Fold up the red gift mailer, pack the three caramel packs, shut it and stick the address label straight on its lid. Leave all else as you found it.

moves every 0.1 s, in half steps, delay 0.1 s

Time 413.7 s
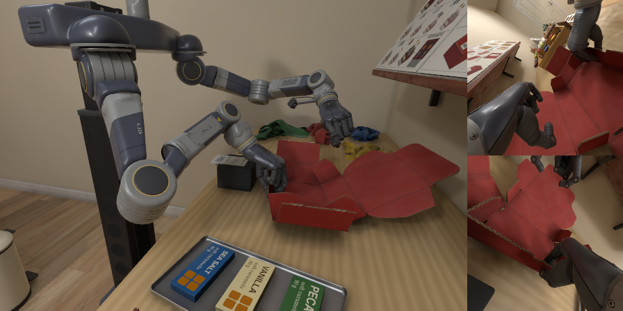C520 R524581404506598484595489472000t513539624i517550624m505551625r490542557l478542551e460553352 L572558423527591468525525594031t516485607i516421608m506456575r490460566l479461560e525529525

hold
hold
Ri499485493r500501500
L501502502
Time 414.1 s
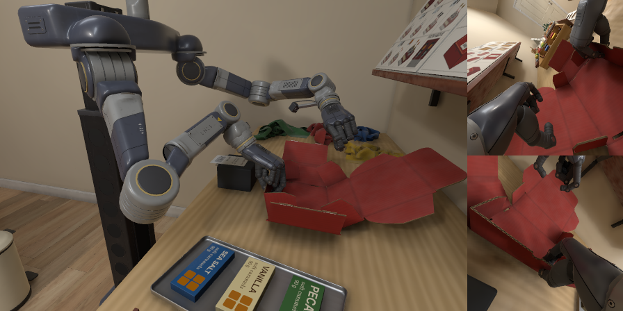C520 R523582405506598484595489470000t514539624i521550625m505551625r489542556l478542551e460553353 L573558420529590467525526593031t516485607i516421608m506456575r490460566l479461560e525530523

R498502501 L512524505500492500500
R500506500i501483492 L524546509500486500500e493518500
R500510500 L533556504e495520487
R500508500500502500500 L533552497e499522470
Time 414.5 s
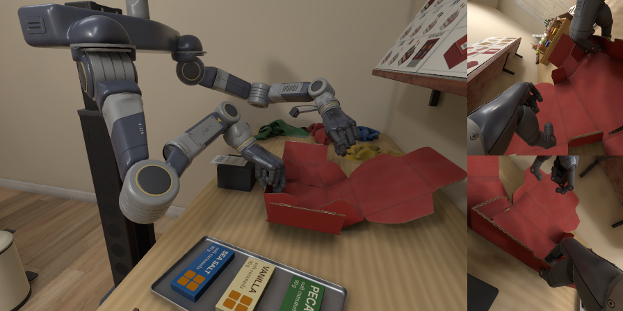C520 R524582405506598484595489471000t513539624i518551625m505551625r490543556l478542551e460554353 L576564421530590469520526594031t516485607i516421608m506456575r490460566l479461560e524532523

R499506498t505534482i499485492 L525544492e499520470
R497506499 L514534496e498514480
L494520501499500498500
L478506506498502497500
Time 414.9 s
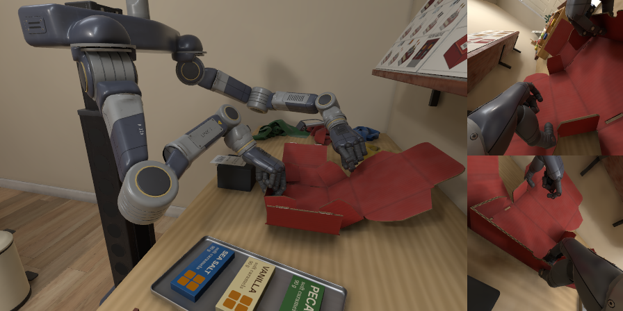C520 R524584405506598484595489470000t514539624i519551624m505551625r490543556l478542551e459554353 L582574420530590469520526595031t516485607i516421608m506456575r490460566l479461560e524536518

Rt505534482i500483492 L467496507500504496500
L459492510499506494500
Ri500484493 L456492512499508494500
Rt504534482i498487494 L456494512499510494500e486510527
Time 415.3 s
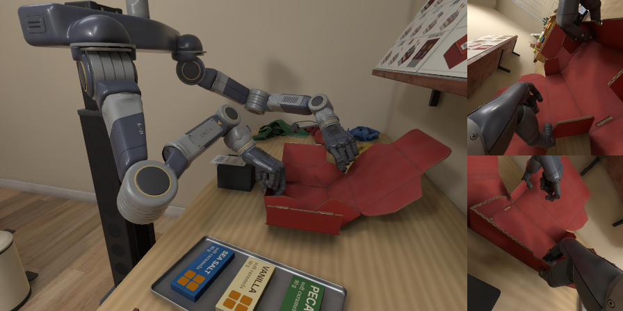C520 R524584404506598484595489470000t514539624i522550625m505551625r490543556l478542551e459554353 L576574422533589467523526594031t514484607i516421608m506456575r490460566l479461560e521539523

L458498511496510493500t502500500e485512525
Ri498486493 L457500509496510493500t503500500e484514523
Ri497487494 L460506507499510494500
L464510502497508495500
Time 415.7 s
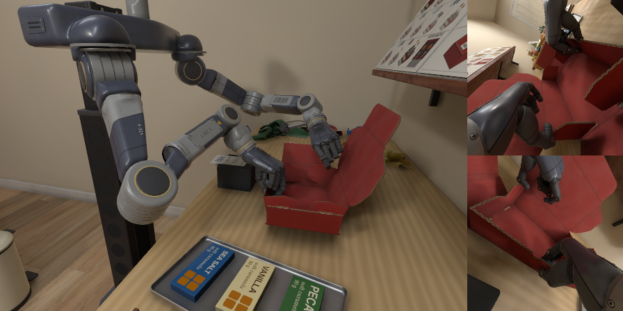C520 R524584404506598484595489470000t514539624i522550625m505551625r490543556l478542551e459554353 L567573424535586463532526591031t514484607i516421608m506456575r490460566l479461560e518541529

R500500500i499485493 L469510499497506495500t503501500
Ri498486493 L476508498498506497500
L487506498t503501500
L496504500
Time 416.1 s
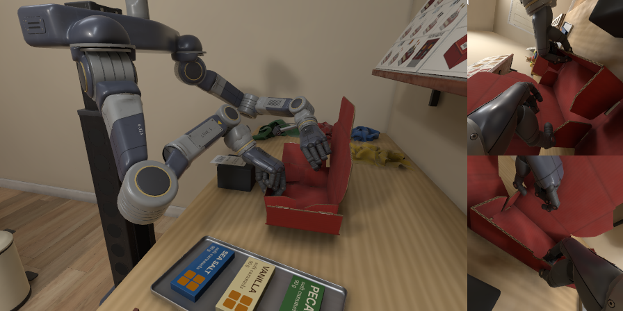C520 R524584405506598484595489470000t514539624i522551625m505551625r490543556l478542551e459554353 L561575424537584460538526589031t515484607i516421608m506456575r490460566l479461560e515545532

Ri495491496
Lt503501500
Rt503527488i497493497m499488493
Rt501509497i501497499m500495498
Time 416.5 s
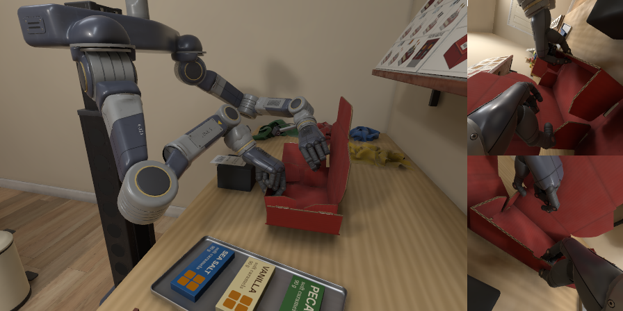C520 R524584405506598484595489470000t513539624i524551625m505551625r490543556l478542551e460554353 L560575424536584460539526589031t515484607i516421608m506456575r490460566l479461560e514545532

R498498501t501499500i503500500m499500500 Lt504501500
R498494501t500498500i501501500m497502500
R498488501t500497500i502503500m499503500
R498472501t500497499i501504499m500504499
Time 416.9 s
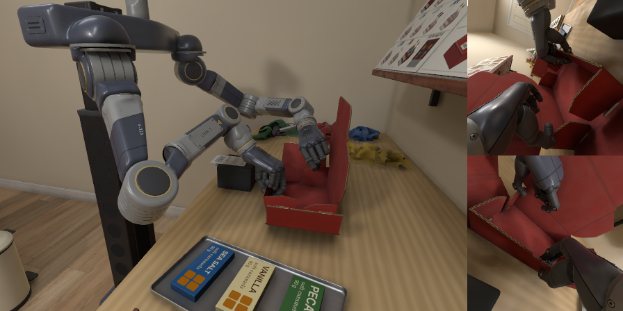C520 R524584405506598484595489470001t514536624i526552625m506552625r490543556l478542551e460554353 L560575424536584460539526589031t516485607i516421608m506456575r490460566l479461560e514545532

R500458500t501489499i502514500m500513500r500498503l500498503
R500444500t501479499i498516500m500519500r500499503l500499503
R500440496501494502500t502473499i499521501m500520501r500498507l501498506e522474494 Lt502500500
R501454478503464505500t501486500i497516500m500515500r500500504l501499503e471470454
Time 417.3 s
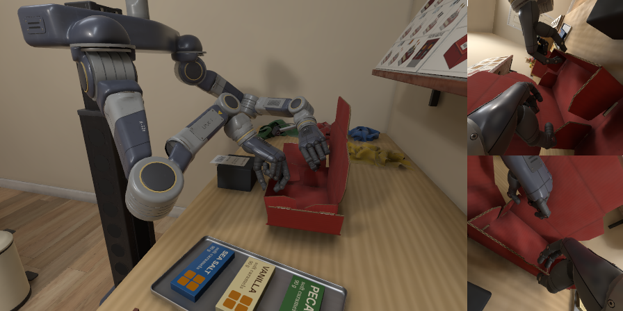C520 R524575405506598484595489470023t515525624i528563625m506564625r490542558l478541553e463552354 L560575424536584460539526589031t516485607i516421608m506456575r490460566l479461560e514545532

R505474458507432508500t500497500i498511500m500509500r500499503l501498504e411472427
R508484449508418507500t499504501i498505500r500500502l501499503e393470428
R509488448508414507500r500500502
R515490450507416508500r500500502
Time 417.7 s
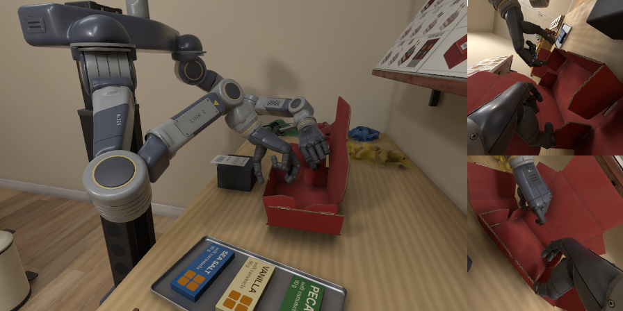C520 R525568397506599490599495512052t515512624i524579625m506580625r490541563l479539557e450545341 L560575424536584460539526589031t516484607i516421608m506456575r490460566l479461560e514545532

R519492454506420506500r500500502l500500501
R522498455506420506500 Lt502501500
R523500456504420507500r500499501
R523500456502418508500
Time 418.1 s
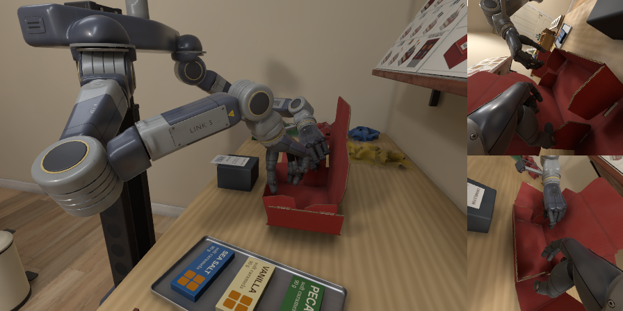C520 R529567387504600497573499568051t515513624i524580625m506580625r490541565l479539559e444537335 L560575424536584460539526589031t516484607i516421608m506456575r490460566l479461560e514545532

R522502459501418506500
R514500476502444503500 Lt501501500
R505498493501478502500
hold
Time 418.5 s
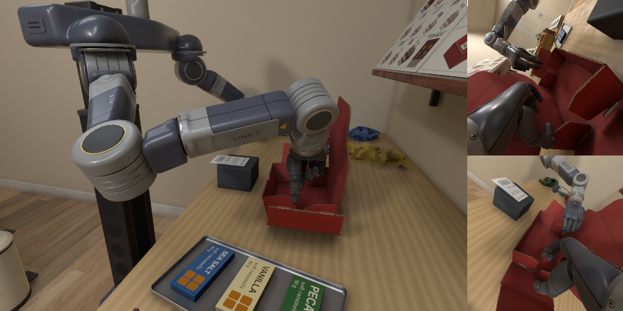C520 R534567379500600500526500596051t515514624i524580625m506580625r490540566l479539559e457532337 L560575424536584460539526589031t516485607i516421608m506456575r490460566l479461560e514545532

hold
Rt506494500i497496500m498495500r500496501l502498502
Rt513483500i498493501m498493502r500496502l502498503
R498500501t513481500i499485498m498486496 Lt501500500
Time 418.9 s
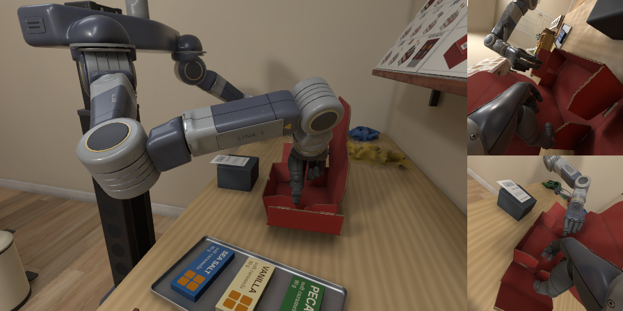C520 R534567379500600500525500597051t516513625i524579625m505579625r490539566l479538560e458532337 L560575424536584460539526589031t516485607i516421608m506456575r490460566l479461560e514545532

Rt513483498i501485497m500486495r500497503l501499503
Rt513484496i500485497m501486495r500498503l501499503
Rt513487495i499486495m501487494r500498503l501499503 L500502500
Rt513491495i498486494m500487493r501498504l501499503
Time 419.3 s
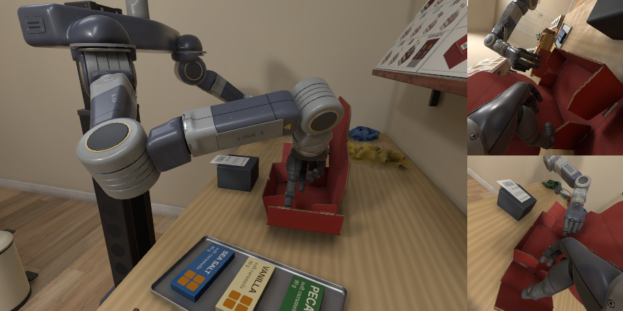C520 R534567379500600500525500597056t533491623i523562623m504563621r490535570l480536563e458532337 L560575424536584460539526589031t516485607i516421608m506456575r490460566l479461560e514545532

Rt515496495i498487494m500488493l501499503
Rt516500495i499488493m500489492r500498503l502499503
Rt515501495i499488492m501489491r500498504l501499503
Rt515501495i499489492m500490491l501499503
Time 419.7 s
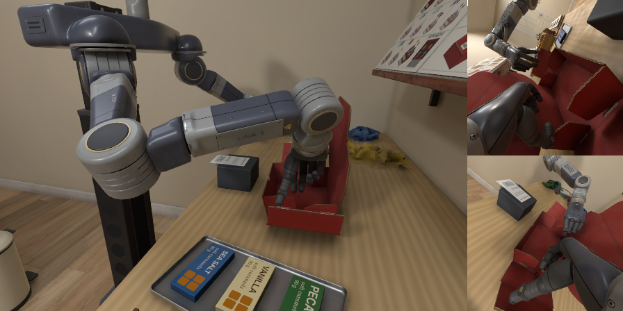C520 R534567379500600500525500597049t551482617i521546616m505548613r491533575l481534567e458532337 L560575424536584460539526589031t516485607i516421608m506456575r490460566l479461560e514545532

Rt513501495i499492493m499491490r500498504l501499503
Rt507502498i500496495m501494492l501499503
Rt514501492i500497495m501494491l501499504
Rt516503491i500498496m501496492
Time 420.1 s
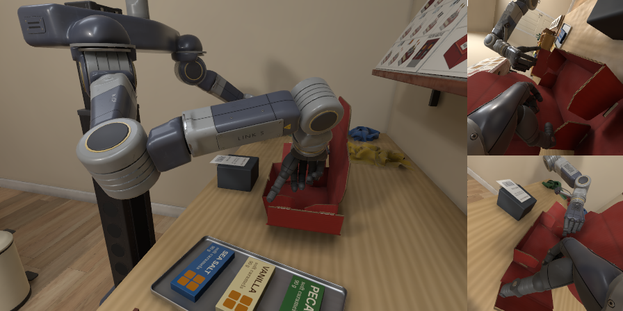C520 R534567379500600500525500597036t567484611i520534606m505536600r491530580l482533571e458532337 L560575424536584460539526589031t516485607i516421608m506456575r490460566l479461560e514545532

Rt515502491i500498496m500497493
Rt513503491i500499496m500499495
Rt513504490i500499496m500500495
Rt513504489i499499496m500501496
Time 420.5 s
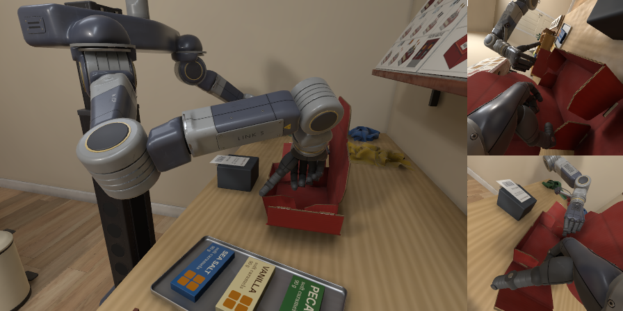C520 R534567379500600500525500597030t584487600i520532601m506532592r491530581l482532573e458532337 L560575424536584460539526589031t516485607i516421608m506456575r490460566l479461560e514545532

Rt512505489i499499496m500501496 Lt502500500
Rt511505488i500499496m500501496
Rt511505488i500500496
Rt509505488i500500496
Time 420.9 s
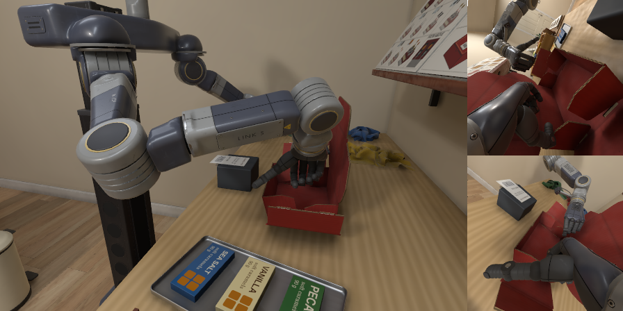C520 R534567379500600500525500597024t600493587i519531596m506533586r491530581l482532573e458532337 L560575424536584460539526589031t516484607i516421608m506456575r490460566l479461560e514545532

Rt507504490i500500496 Lt502501500
Rt507505489i500500496
R497504502t506504491i500500496
R490526506501500506500t506504490i500500496
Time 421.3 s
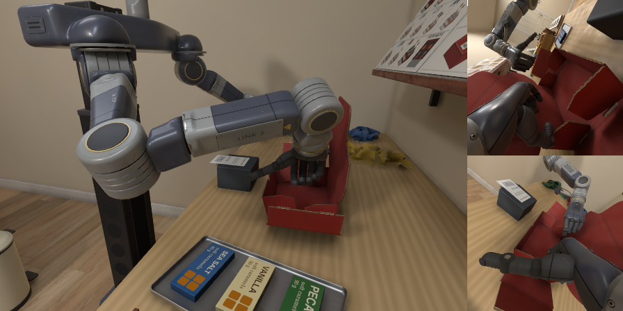C520 R534567379500600500525500597018t611499573i519531591m506533585r491530581l482532573e458532337 L560575424536584460539526589031t516484607i516421608m506456575r490460566l479461560e514545532

R483548510504498511500t506506488i500500496e500516507 L501500502
R486550508502498508500t506507487
R495540503t505507486 L500498500
R498530501t504507485
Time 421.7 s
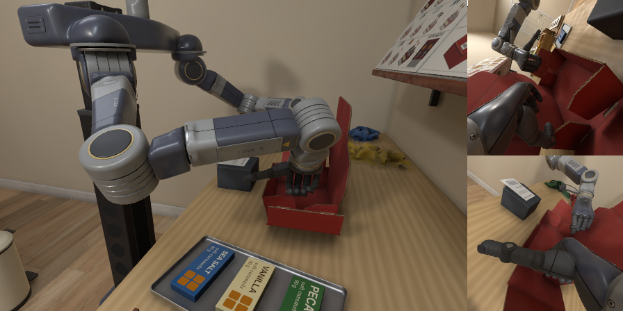C520 R531575380494600502524500597011t618506558i519531586m506533585r491530581l482532573e457535339 L560575424536584460539526589031t516485607i516421608m506456575r490460566l479461560e514545532

R500520500500500500500t504507486
R506514499l502501501
R512512497t501503495
R514512496l502501501
